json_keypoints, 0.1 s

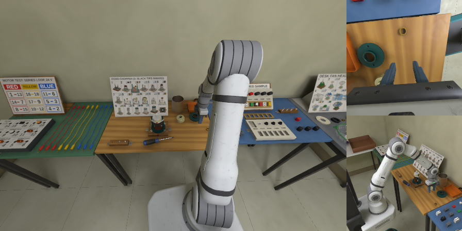R 519 -155 109, 0 1 -100, -98 18 0, 40. Base. Camera 3 133 710, 69 -15 -71, -21 -98 0
{"arm": {"points": [519.0, -156.0, 228.8, 548.0, -160.4, 108.7, 489.3, -149.6, 108.9]}, "base": [0.0, 0.0, 0.000]}

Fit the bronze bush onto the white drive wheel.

{"arm": {"points": [508.5, -205.2, 210.6, 537.4, -210.2, 90.5, 478.7, -199.4, 90.7]}}
